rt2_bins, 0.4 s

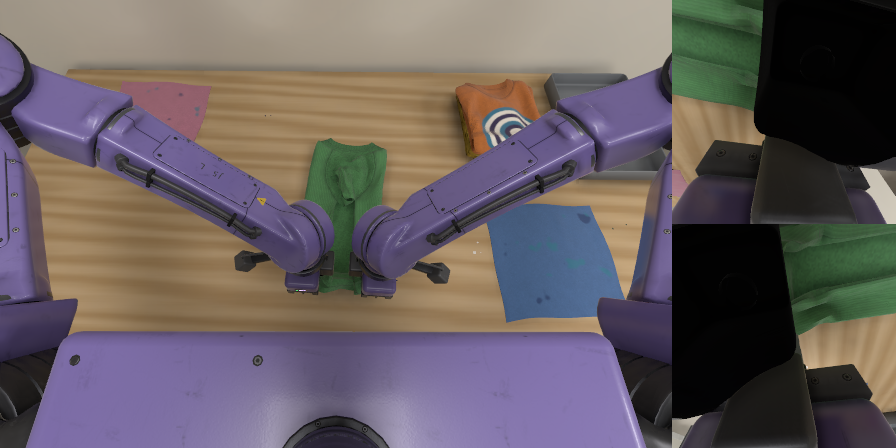R 256 -67 64, 1 0 -100, 100 -6 1, 5. L 261 50 66, 0 0 -100, -100 7 0, 5. Base. Head 0 66. Camera 110 0 652, 41 0 -91, 0 -100 0

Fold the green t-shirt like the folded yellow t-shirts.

0 128 128 130 128 128 128 244 128 128 129 128 128 128 243 128 128 128 128 128
